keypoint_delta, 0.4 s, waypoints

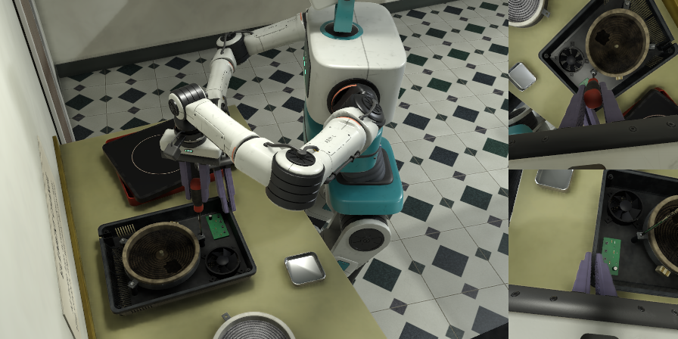R -64 980 922, 16 87 -47, -94 -1 -34, 8. L -130 835 826, 0 100 0, -98 0 20, 27. Base. Camera 1035, 0 68 74, 100 0 0

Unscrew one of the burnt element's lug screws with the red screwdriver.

R501500499499500502507500504 L499503500528500485475500515 B500500500
